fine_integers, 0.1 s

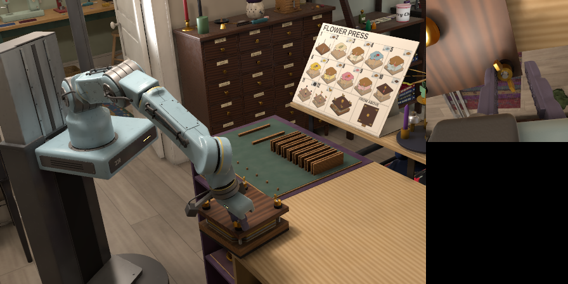R 700 -282 98, 13 19 -97, 85 -53 1, 31. Base. Camera 1143 -1207 788, -42 80 -42, 90 42 -10
69985,-28173,9772,-26415,-14568,-3173,3125,0,0,0

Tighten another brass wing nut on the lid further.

69984,-28177,9772,-26415,-14569,-3172,108,1,2,1
